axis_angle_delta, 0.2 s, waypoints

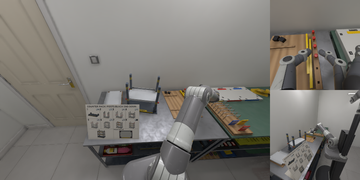R 625 -663 118, 76 -23 -61, -30 -96 -1, 23, tips 0 -24 176, 30 125 156, 0 22 178, -30 124 158. Base. Camera 24 136 806, 75 -17 -64, -22 -97 0

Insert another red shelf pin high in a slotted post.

position: 0.1 -0.7 -1.4; rotation: -0.24 0.11 -0.96 1.8; gripper: 2.4; thumb: 0.0 0.0 0.0; index: 0.0 -0.1 0.0; middle: 0.0 0.1 0.0; ring: 0.0 0.1 -0.1
